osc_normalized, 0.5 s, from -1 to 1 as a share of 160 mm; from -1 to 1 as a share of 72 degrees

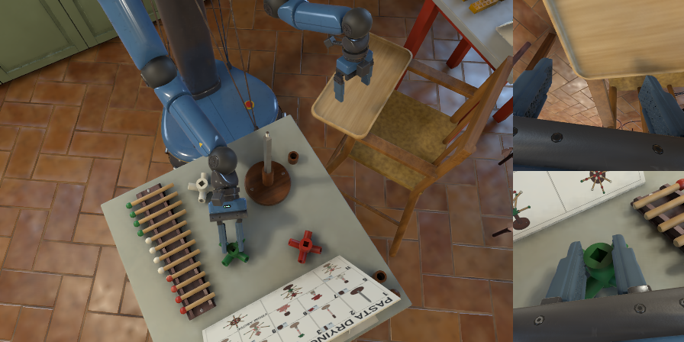R 762 -240 850, 86 -35 -37, -38 -92 0, 31. L 513 297 847, 26 -1 -97, -12 99 -4, 94. Base. Camera 980 -258 1859, -34 16 -93, 48 88 -3

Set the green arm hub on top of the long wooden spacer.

[-0.058, 0.024, 0.318, 0.005, 0.005, -0.021, 0.44, 0.000, 0.000, 0.000, 0.000, 0.000, 0.000, -1.00, 0.000, 0.000, 0.000]
